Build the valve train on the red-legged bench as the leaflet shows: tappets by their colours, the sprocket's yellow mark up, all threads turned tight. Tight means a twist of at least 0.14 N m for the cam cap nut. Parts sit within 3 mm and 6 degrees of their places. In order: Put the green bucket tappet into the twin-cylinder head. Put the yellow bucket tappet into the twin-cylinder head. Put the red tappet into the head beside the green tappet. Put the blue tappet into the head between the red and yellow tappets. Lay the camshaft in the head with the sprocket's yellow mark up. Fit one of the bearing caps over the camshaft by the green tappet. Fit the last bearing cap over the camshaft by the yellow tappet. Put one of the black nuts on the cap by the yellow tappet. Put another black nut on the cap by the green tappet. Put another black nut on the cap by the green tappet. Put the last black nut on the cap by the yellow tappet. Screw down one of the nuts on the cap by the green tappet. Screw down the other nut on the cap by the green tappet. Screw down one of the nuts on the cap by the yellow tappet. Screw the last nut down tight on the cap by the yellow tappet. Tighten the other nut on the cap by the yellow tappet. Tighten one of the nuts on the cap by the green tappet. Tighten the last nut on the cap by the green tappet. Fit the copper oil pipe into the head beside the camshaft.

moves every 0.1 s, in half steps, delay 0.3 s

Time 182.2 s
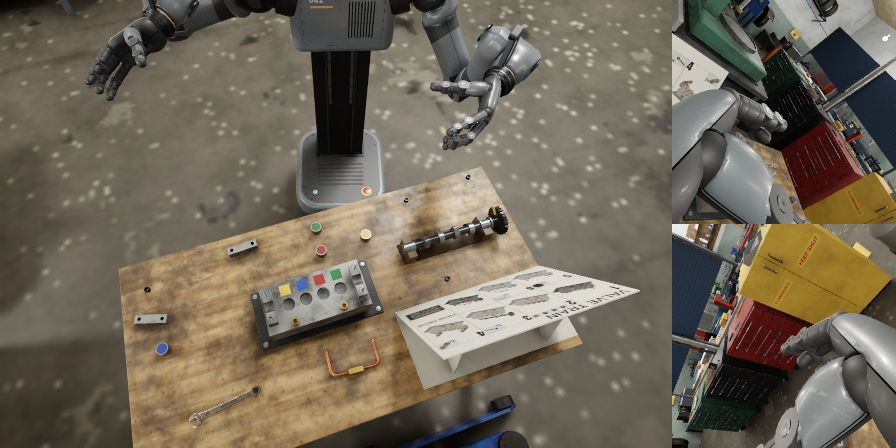C564 R398640393507494400408538491096t517487622i529606624m506607625r482607621e387694499 L558655381401504485484491598096t517513622i529394624m506393625r482393621e599723469

hold
R500496500 L500496500
R500488500e500488500 L500488500e500488500
R500478500e500478502 L500478500e500478502
R500468500e502468502 L500468500e500466502
R500458502e500460500 L500458502e500460500
R500448502e497452495 L500448502e503454494
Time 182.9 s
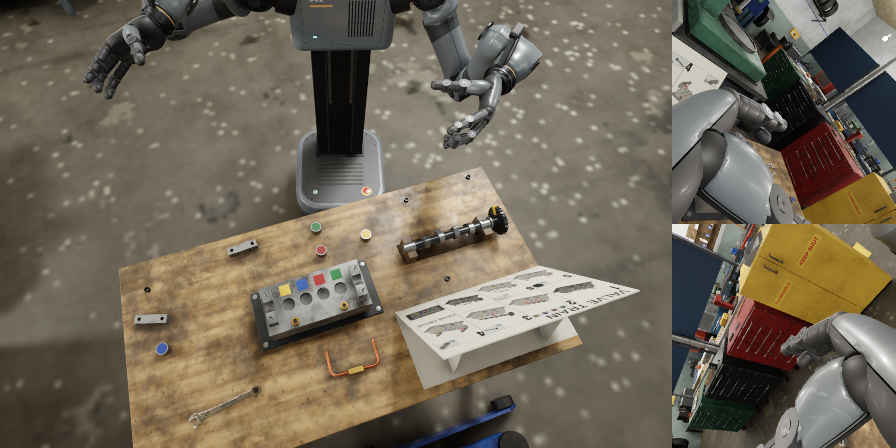C564 R398637393507494400408538491096t517487622i529606624m506607625r482607621e387691499 L558652380401504485484491598096t517513622i529394624m506393625r482393621e599721468

R500450500e497452495 L500450500e503454494
R500454498e498454498 L500454500e501456496
R502458500e500458500 L500458500e500458500
R502456500e500458500 L502456500e500458500
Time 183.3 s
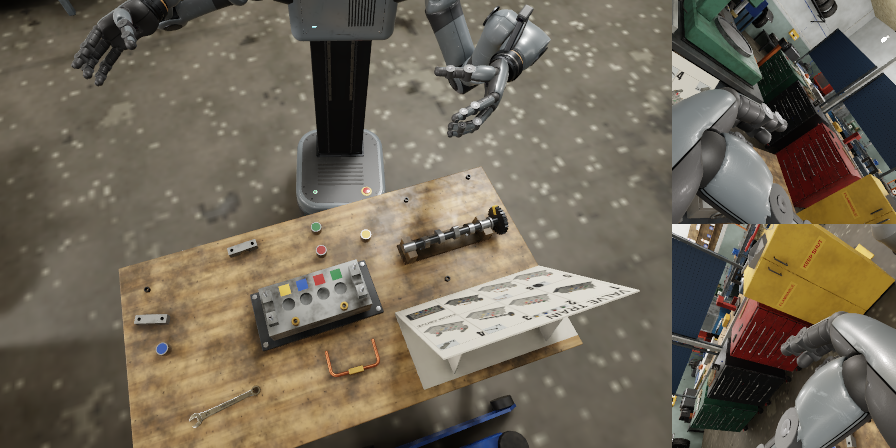C564 R398628393507494400408538491096t517487622i529606624m506607625r482607621e387684498 L558643381401504485484491598096t517513622i529394624m506393625r482393621e600714468

R500456500e500458500 L502456500e500458500
R500460500e502460502 L500460500e500458502
R500460500e502460502 L498460500e500458502
R500458500e500458500 L500458500e500458500
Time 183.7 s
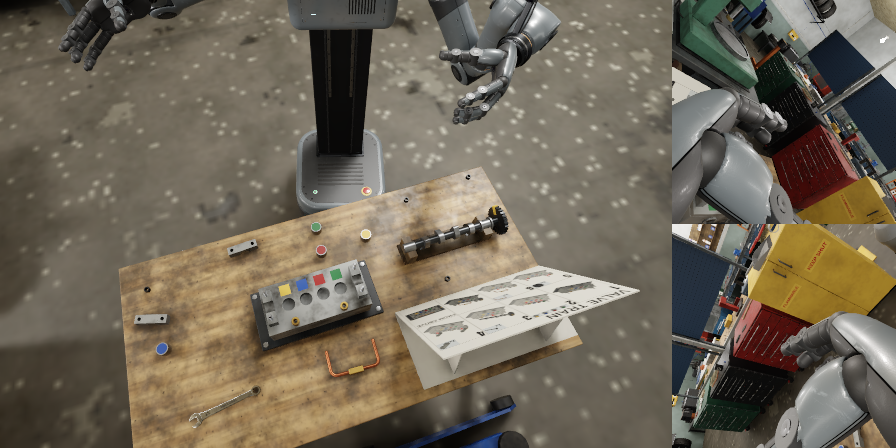C564 R399618393507494400408538491096t517487622i529606624m506607625r482607621e386672498 L558633381401504485484491598096t517513622i529394624m506393625r482393621e600702467

R500460500e500460500 L500460500e500460500
R500460500e500460500 L500460500e500460500
R500458500e500458500 L500458500e500458500
R500456500e500458500 L500456500e500458500
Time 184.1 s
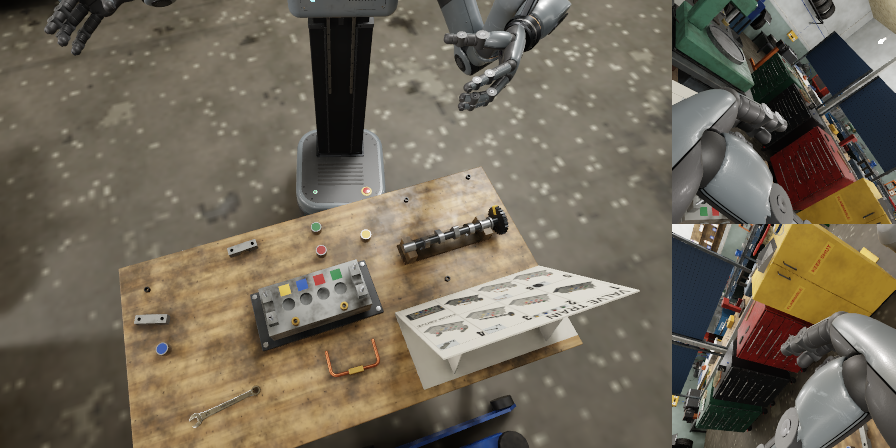C564 R398609393507494400408538491096t517487622i529606624m506607625r482607621e386663498 L558624381401504485484491598096t517513622i529394624m506393625r482393621e600693468

R500458502e500458500 L500458500e500458500
R500460502e500460502 L500460500e500460500
R500460500e500460500 L500460502e500460500
R500460500e500460500 L502460502e500460502
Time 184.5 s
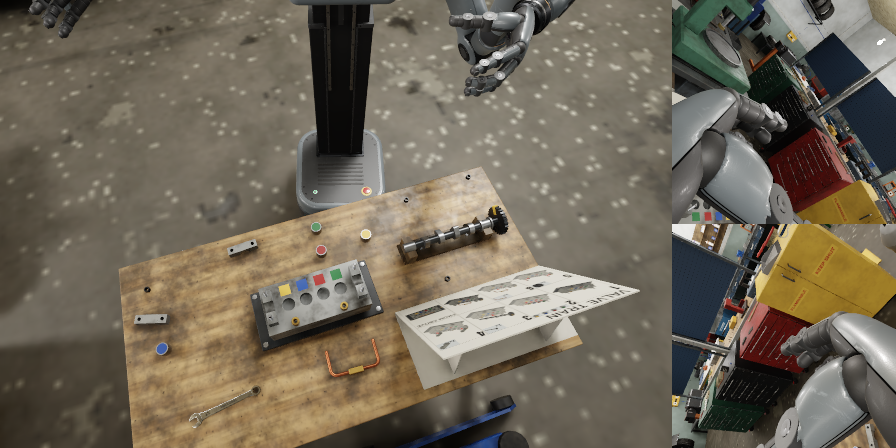C564 R398600393507494400408538491096t517487622i529606624m506607625r482607621e386654498 L558615380401504485484491598096t517513622i529394624m506393625r482393621e600684467

R500464500e502462502 L502464500e497462504
R502472500e505468507 L500472500e494466509
R502484500e505480507 L500484500e497478508
hold
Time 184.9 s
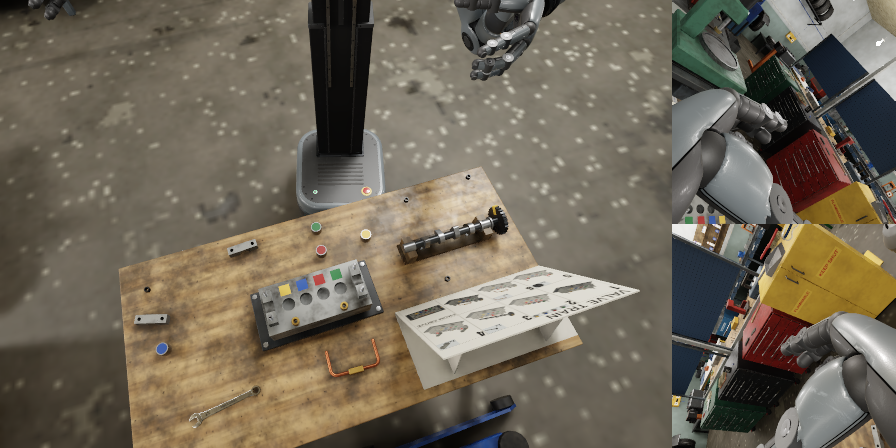C564 R398592393507494400408538491096t517487622i529606624m506607625r482607621e386646498 L558607381401504485484491598096t517513622i529394624m506393625r482393621e600676468

hold
hold
hold
hold
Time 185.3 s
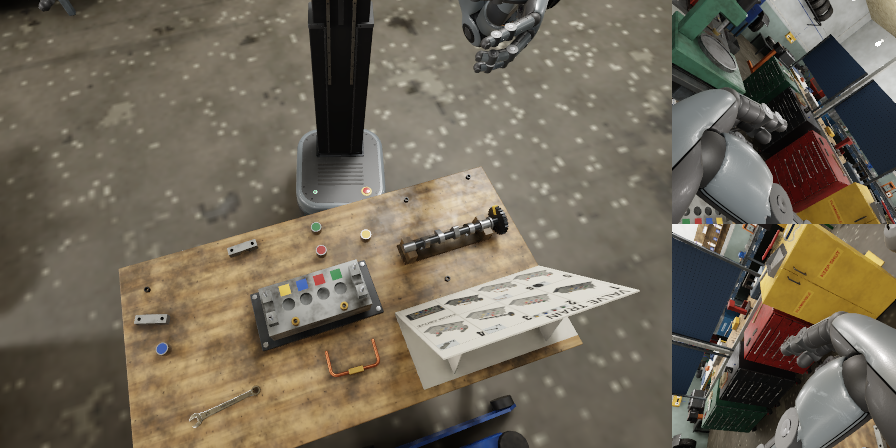C564 R399590393507494400408538491096t517487622i529606624m506607625r482607621e387643499 L558605381401504485484491598096t517513622i529394624m506393625r482393621e599673469

B501500500
B507500500
B518500500
B529500500
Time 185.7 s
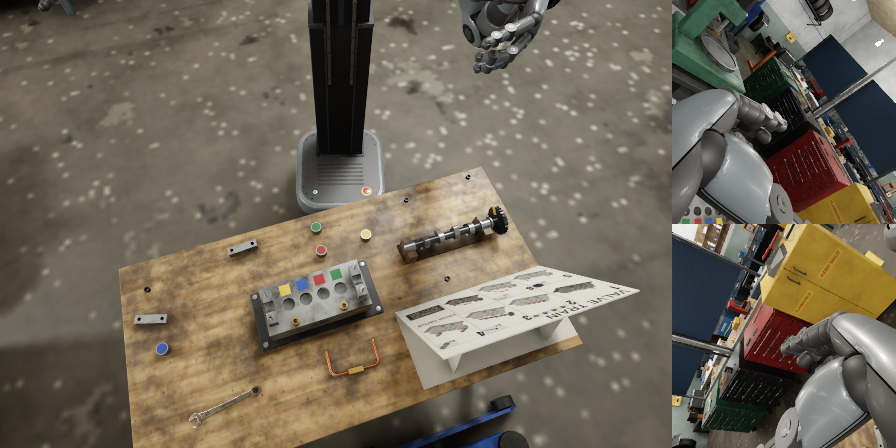C564 R399590393507494400408538491096t517487622i529606624m506607625r482607621e387643499 L558605381401504485484491598096t517513622i529394624m506393625r482393621e599673469

B540500500
B548500499
B556500499
B562500499
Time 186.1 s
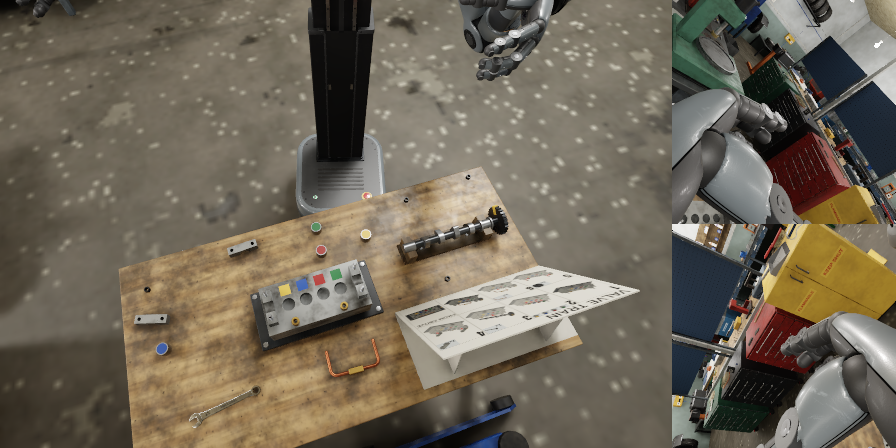C564 R399589383507494400408538491096t517487622i529606624m506607625r482607621e387643488 L558604371401504484484491598096t517513622i529394624m506393625r482393621e599673458

B566500499
R499500496 B567500499
B568500500
B565500500
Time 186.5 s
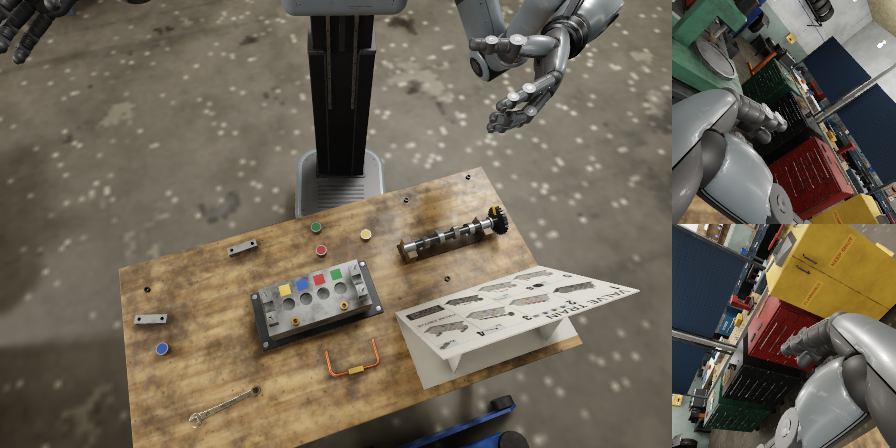C564 R399590357507494400408538491096t517487622i529606624m506607625r482607621e387643462 L558605344401504485485491598096t517513622i529394624m506393625r482393621e600673432

B561500500
B557500499
B549500499
B541500499
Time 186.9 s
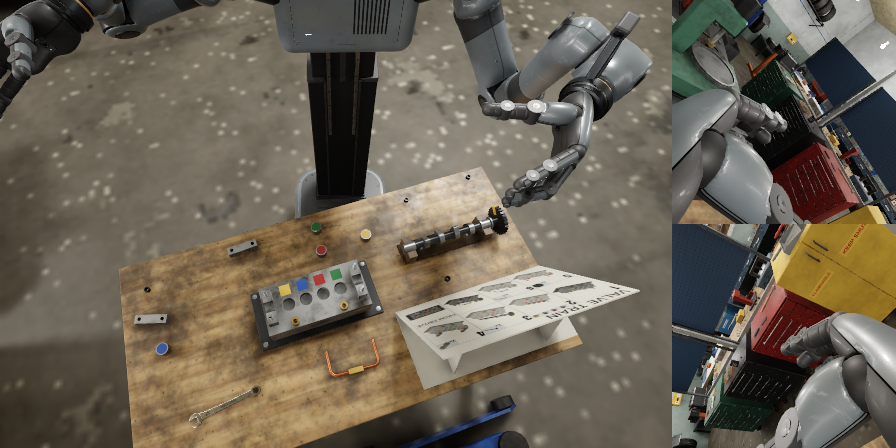C564 R399590331507494400408538491096t517487622i529606624m506607625r482607621e388643441 L559605318401504485485491598096t517513622i529394624m506393625r482393621e600673410

B530500500
B519500500
B508500500
hold
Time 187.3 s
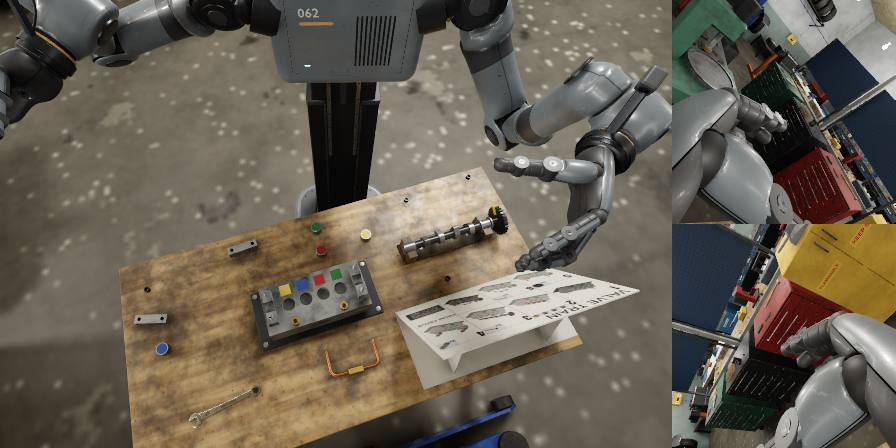C564 R399590309507494400408538492096t517487622i529606624m506607625r482607621e388643416 L559605296401504485485491598096t517513622i529394623m506393625r482393621e600673385

hold
hold
hold
hold
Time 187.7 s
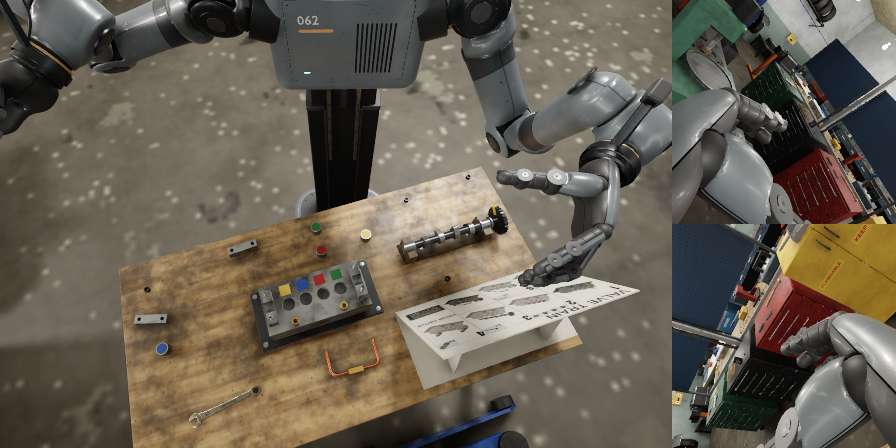C564 R399589309507494400408538492096t517487622i529606624m506607625r482607621e388643414 L559605296401504485485491598096t517513622i529394623m506393625r482393621e600673383

hold
Rr501494501
Rr503467498
Rr505439475
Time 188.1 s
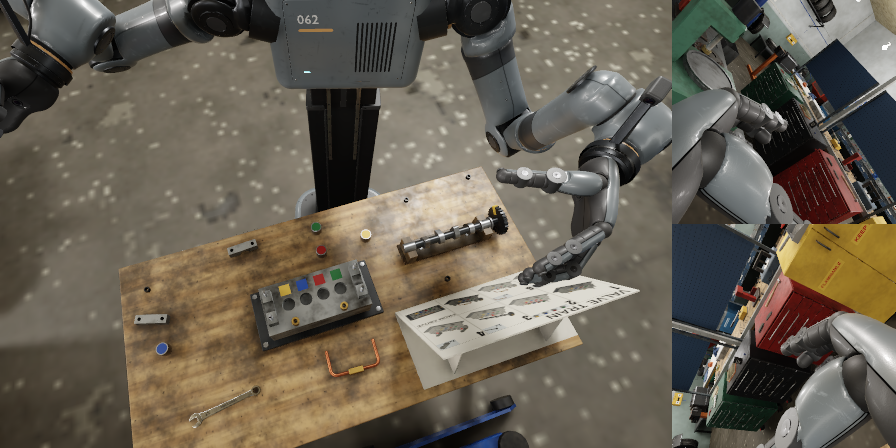C564 R399590308507494400408538492096t517487622i529606624m506607625r482607621e388643414 L559605295401504485485491598096t517513622i529394623m506393625r482393621e600673383

Rr504444454
Rr502468451
Rr500491472
hold
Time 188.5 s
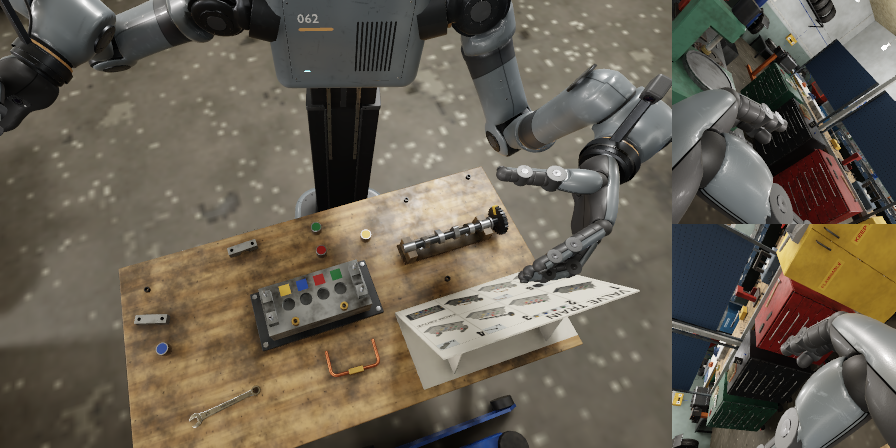C564 R399590309507494400408538492096t517487622i529606624m506607625r487548599e388643414 L559605295401504485485491598096t517513622i529394623m506393625r482393621e600673383

Rr500500495
R502500500
R507504495502498502500
R521512487506492509500e501498494
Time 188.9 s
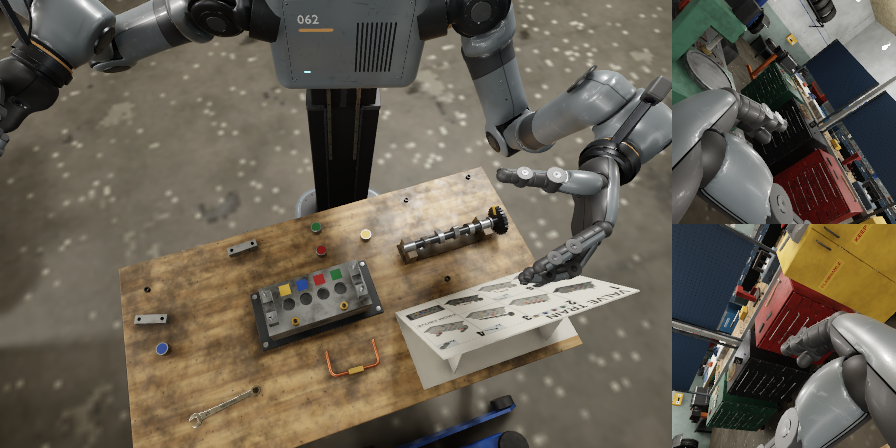C564 R399590308507494400408538492096t517487622i529606624m506607625r487539571e388643414 L559605295401504485485491598096t517513622i529394623m506393625r482393621e600673383

R536520478511486516500e497498491
R554530469516478521500e496496487
R570542464521472528500e497494483
R584552460524466535500e495494481
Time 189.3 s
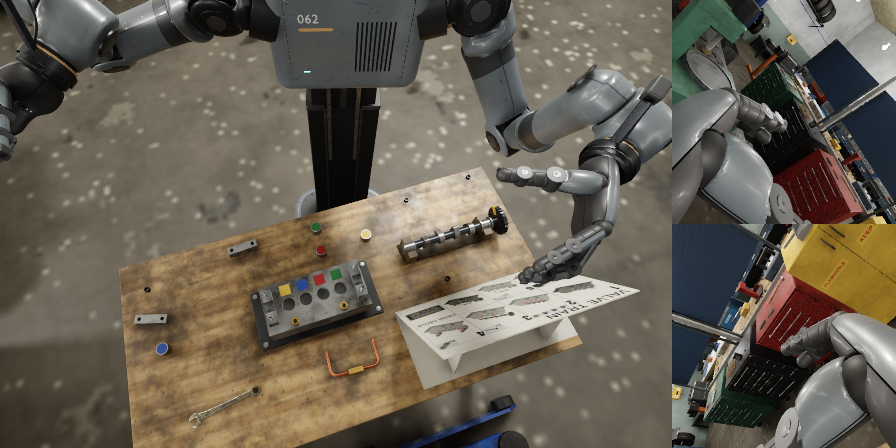C564 R403592306512499401406533488096t517487622i529606623m506607625r487540567e388643413 L559605295401504485485491598096t517513622i529394623m506393625r482393621e600673383

R600564463525460541500e496492479
R611576469526454547500e498492477
R620586477527450552500e497492473
R626598488528444556500e495486473
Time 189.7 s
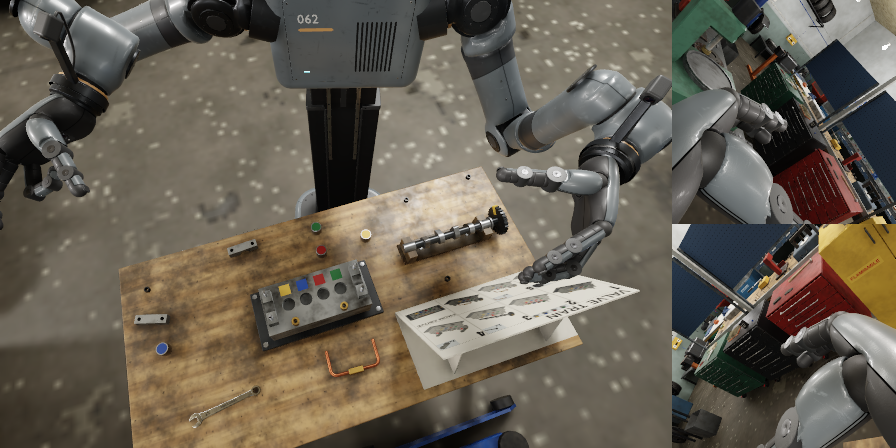C564 R419602299530518406405516473096t517487622i529606623m506607625r487540567e387642410 L559605295401504485485491598096t517513622i529394623m506393625r482393621e600673383

R628610503526438560500e496482475
R627618519524434559500e496486477
R622622534521432561500e497486471
R611624551518430560500e496482475
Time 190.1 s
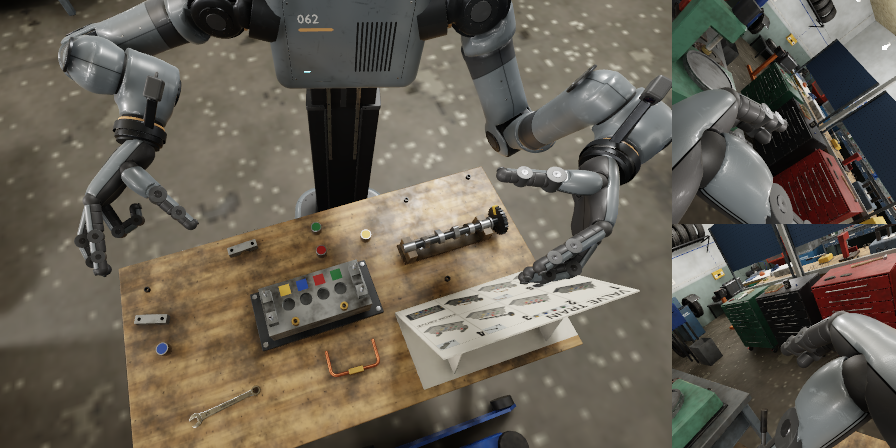C564 R445623295548551428421489440096t517487622i529606623m506607625r487540567e386639405 L559605295401504485485491598096t517513622i529394623m506393625r482393621e600673383

R598626565516426556500e495480481
R585622579515426553500e496480479
R571618588511426549500e497482481
R556612596508428544500e497478485
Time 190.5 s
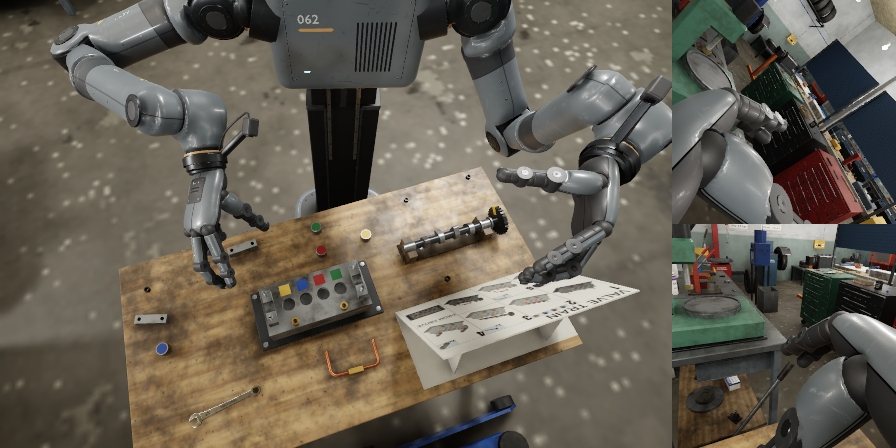C564 R470650304545581462468475409096t517487622i529606623m506607625r487540567e385636399 L559605295401504485485491598096t517513622i529394623m506393625r482393621e600673383

R541602597505430538500e496476489
R531590599504434533500e496478489
R521580597505438527500e496478489
R512570592504444523500e497482491
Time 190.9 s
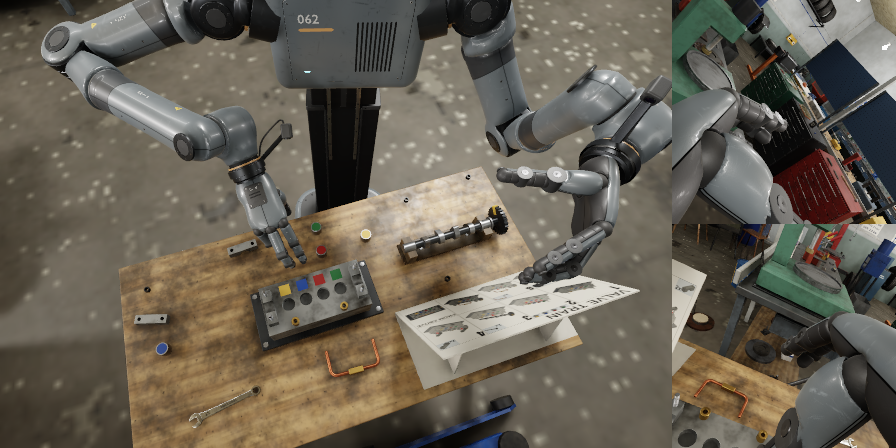C564 R484679326523597490534482408096t517487622i529606623m506607625r487540567e384631394 L559605295401504485485491598096t517513622i529394623m506393625r482393621e600673383

R505560584503448519500e497482493
R500550577501454514500e496482497
R498540567502462511500e499484494
R498530557503468507500
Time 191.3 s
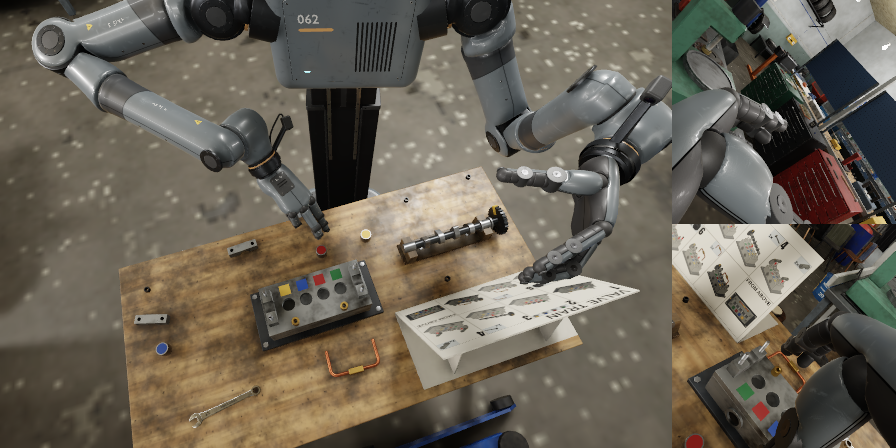C564 R486693344509600498567492427096t517487622i529606623m506607625r487540567e384628393 L559605295401504485485491598096t517513622i529394623m506393625r482393621e600673383

R498522546501474504500
R496516534501482504500
R498510522502488502500
R500504510
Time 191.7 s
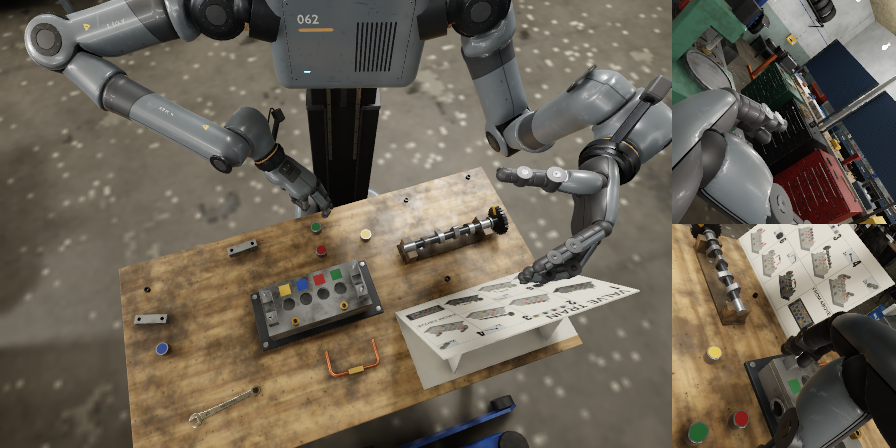C564 R486701358501600500586499449096t517487622i529606623m506607625r487540567e383625392 L559605295401504485485491598096t517513622i529394623m506393625r482393621e600673383

hold
hold
R502532500t500505501i500496501m500495500
R506564501t500510502i499490501m500489500
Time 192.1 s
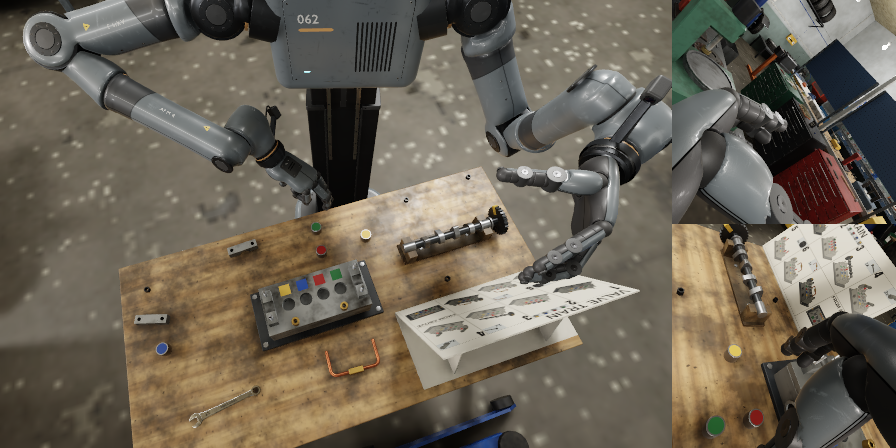C564 R485703361500600500589500454096t517487622i529606623m506607625r487540567e383624392 L559605295401504485485491598096t517513622i529394623m506393625r482393621e600673383

R506578501t500513502i499489501m500488500
R506576501t500512501i499488500m500488500
R506576501i499489500m500488500
R506574501i499488500m500488500e517540485
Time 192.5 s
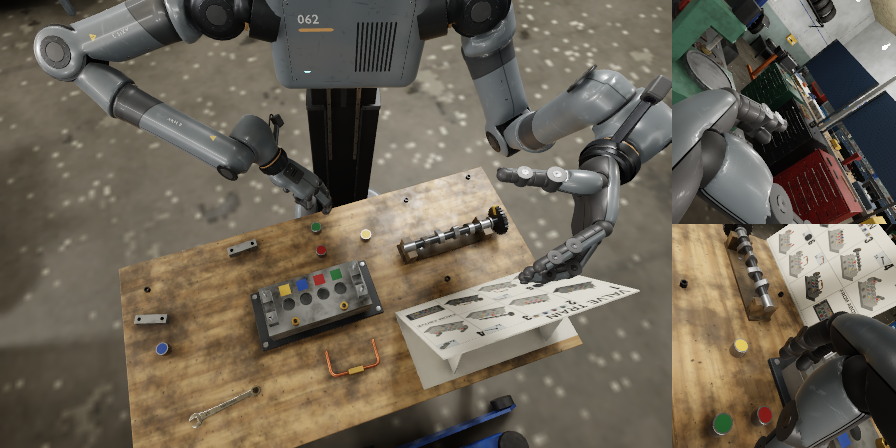C564 R486712361500600501589500454090t517493623i528598625m506600625r487540567e384629392 L559605295401504485485491598096t517513622i529394623m506393625r482393621e600673383

R506576501i499488500m500488500e519534475
R506570501t500502498i500495500m500495500e521530473
R504544501t500508499i500496500m500495500e513518482
Rt500510500i500498500e505506493
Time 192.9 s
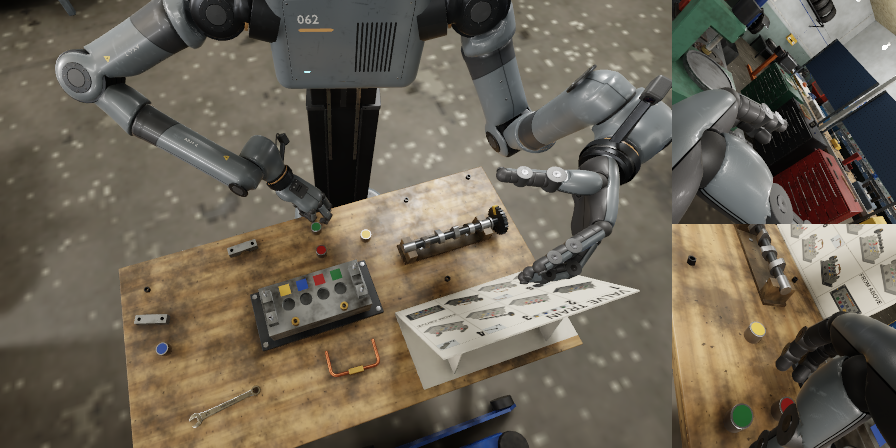C564 R487728362500600501589500454064t517504625i527584625m506585625r487540567e388640390 L559605295401504485485491598096t517513622i529394623m506393625r482393621e600673383

R500500502t500502500r500500499
Rt500513499i499491499m500492498r500500498
Rt500503500i500499500m500499500r500500499
Rt500501500
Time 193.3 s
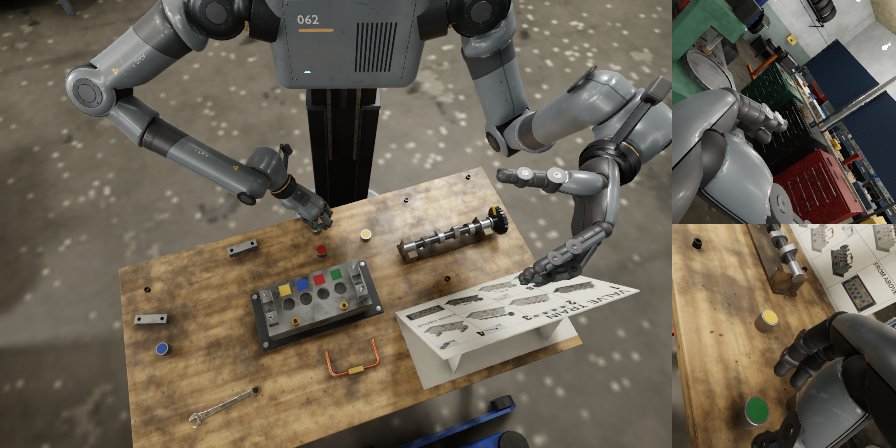C564 R488736362500600500589500454051t517511624i526578625m506579625r487540567e391644386 L559605295401504485485491598096t517513622i529394623m506393625r482393621e600673383

R502512498t500499500i500504500m500504501r500500501
R507532495498500502500
R509546494i500501500
R509548496
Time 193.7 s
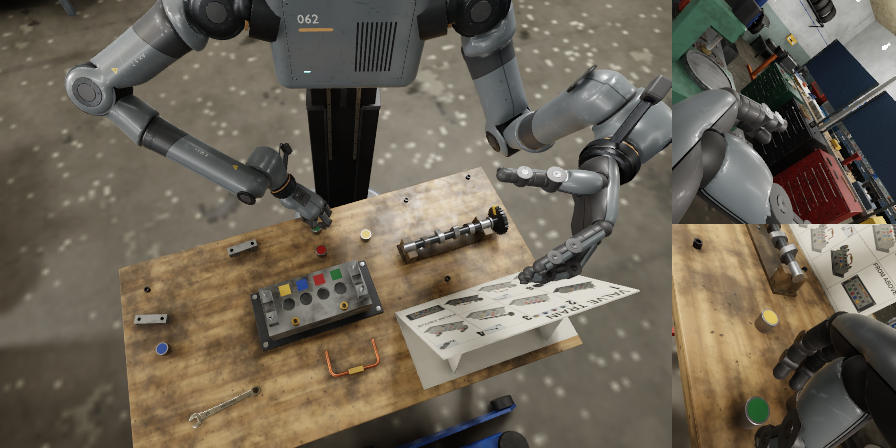C564 R488737361500600500589500454046t517514624i526577625m506577625r487540566e391644386 L559605295401504485485491598096t517513622i529394623m506393625r482393621e600673383

R505544497
R503538496
R500526498
hold
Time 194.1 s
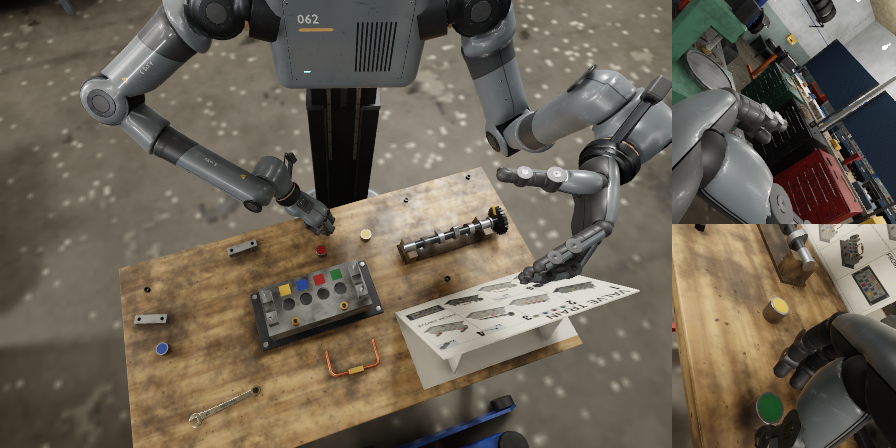C564 R489746361499600500589500454046t517516623i526578625m506578625r487540567e394650386 L559605295401504485485491598096t517513622i529394623m506393625r482393621e600673383

hold
R500500500t500503500i500497500m500497500
Rt500505500i500495500m500495500
Rm500495500
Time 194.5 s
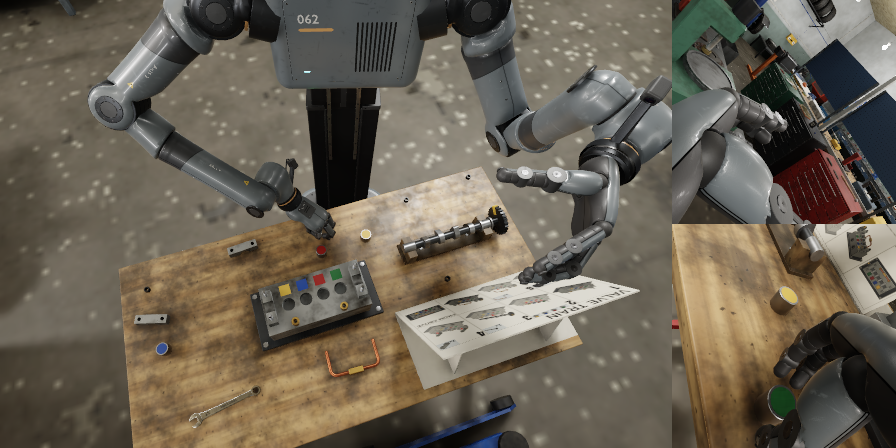C564 R490750360499600499589500454045t517516623i526578625m506578625r487540567e396653385 L559605295401504485485491598096t517513622i529394623m506393625r482393621e600673383

Rt500504500i500495500m500495500
Rt500504500i500495500m500495500
Ri500495500m500495500
Rt500504500i500495500m500495500
Rt500504500i500495500m500495500
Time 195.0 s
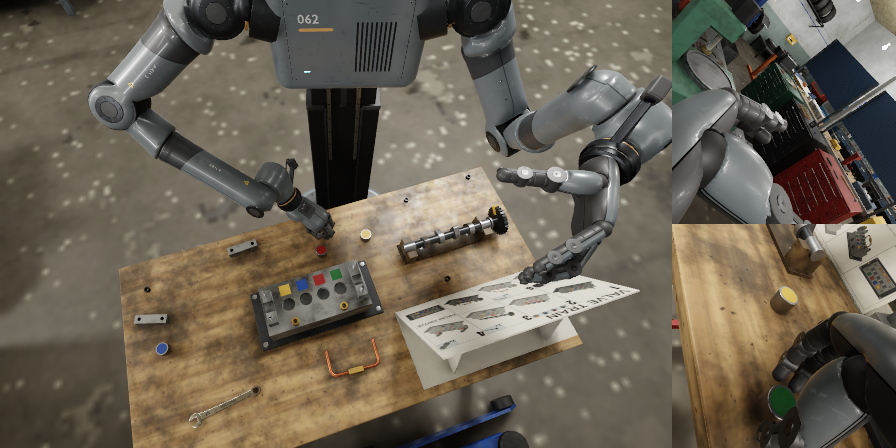C564 R490750360499600499589500454036t517520623i526573625m506573625r487540567e396653385 L559605295401504485485491598096t517513622i529394623m506393625r482393621e600673383

Rt500504500i500495500m500495500
Rt500499500i500499500m500495500
Rt500502500i500498500m500499500
Rt500508499i500496499m500498499r500500499
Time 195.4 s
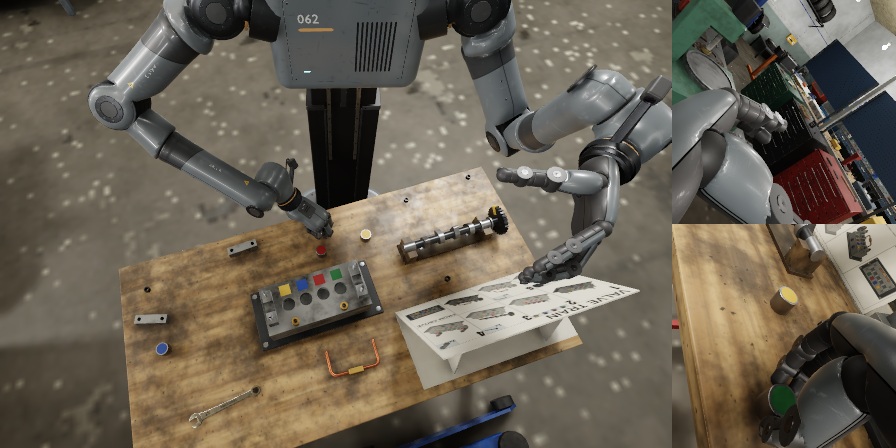C564 R490750360499600499589500454025t517524624i525566625m506565625r487540567e396653385 L559605295401504485485491598096t517513622i529394623m506393625r482393621e600673383

Rt501514497i500494498m500497498r500500497
Rt501511497i500496498
R500498500t501511497i500494498m500494498r500500497
R500490500t501510498r500500497
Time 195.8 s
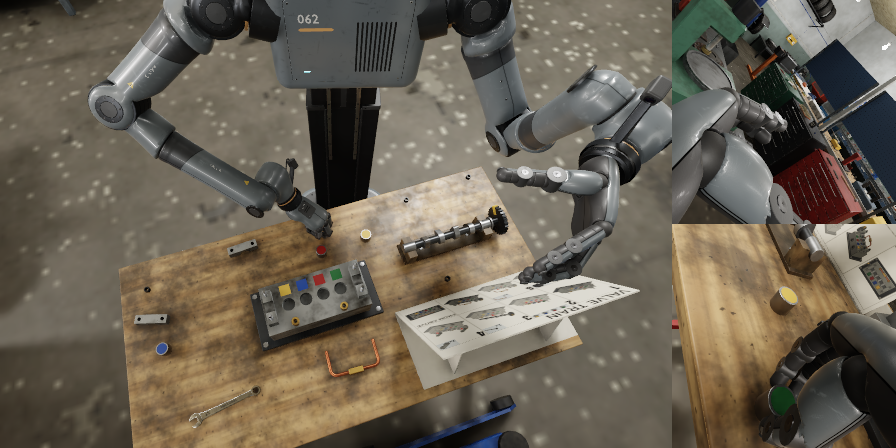C564 R490750360499600499589500454024t517525624i525565625m506565625r487540566e396653385 L559605295401504485485491598096t517513622i529394623m506393625r482393621e600673383

R500480500i499493499r500500497e494484487
R500468500t501511498r500500497e491474480
R500460500r500500497e488474488
R500472502t501512497e491482496
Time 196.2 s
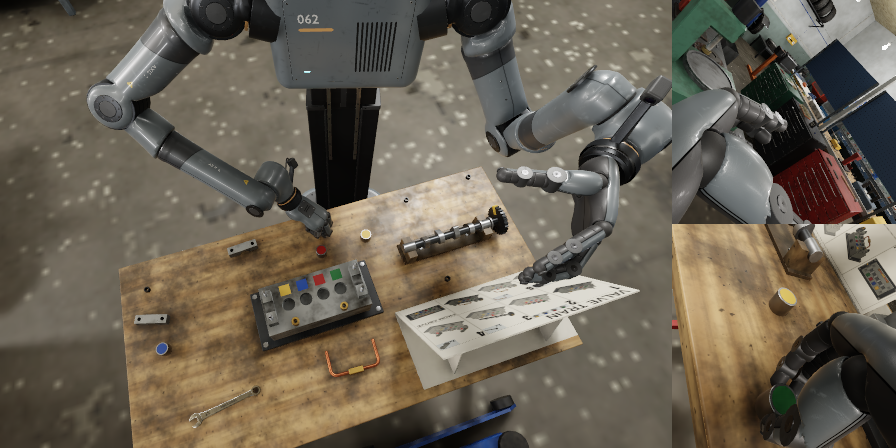C564 R489749360499600499589500454023t517525623i525565624m506564625r487540562e396652385 L559605295401504485485491598096t517513622i529394623m506393625r482393621e600673383

R500488500t501514497i499493498m500494498r500501497e496494497
Rt501515497i499492498m500493498e500500498
hold
R500496500m500493497r500501499
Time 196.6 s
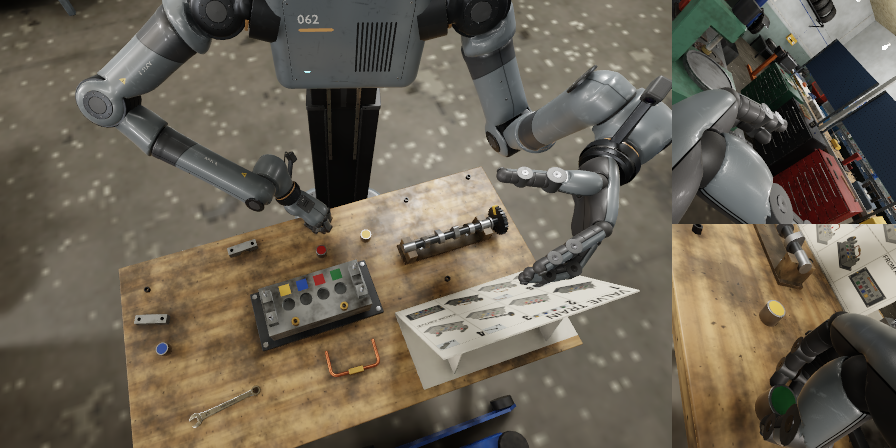C564 R490743360500600499589500454022t517525624i525565625m506564625r487541559e394647383 L559605295401504485485491598096t517513622i529394623m506393625r482393621e600673383

R503476494t502514496
R505452485500504500500
R512428466500514500500
R520418447502526500500
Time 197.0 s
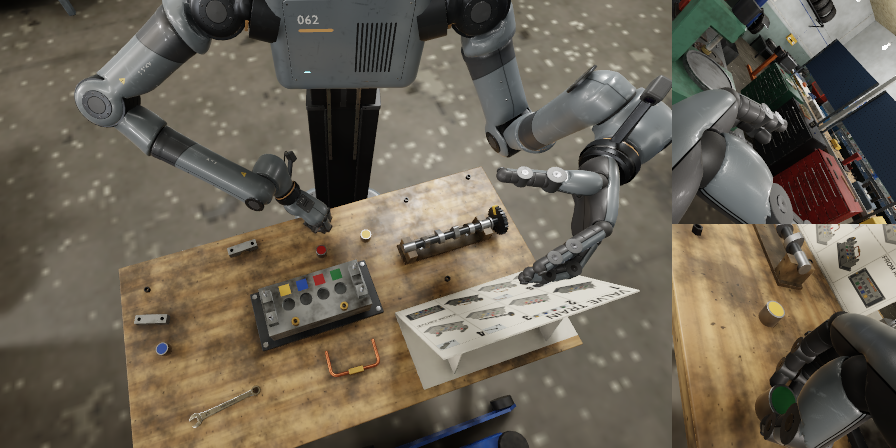C564 R490741360499600499589500454022t517526624i525565625m506564625r487542557e393647382 L559605295401504485485491598096t517513622i529394623m506393625r482393621e600673383

R527422430502538500500
R531438418500544500500
R532454412500548500500
R533468410500550500500
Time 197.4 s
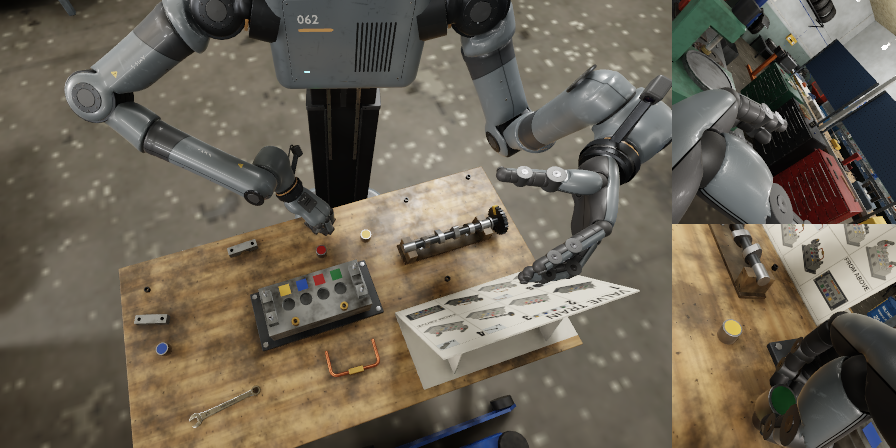C564 R493725349499600500579501439022t517525623i525565625m506564625r487542557e393644380 L559605295401504485485491598096t517513622i529394623m506393625r482393621e600673383

R534482415500548500500e555560479
R534490415498548500500
R534502413498548500500
R532514414500544500500
